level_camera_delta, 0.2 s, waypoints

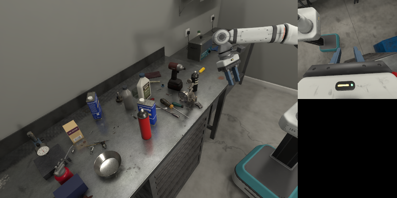R 380 496 687, 30 84 -45, -83 0 -56, 40. Base. Camera 853, -6 64 77, 100 10 0

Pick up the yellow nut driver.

R499500499 B468500505
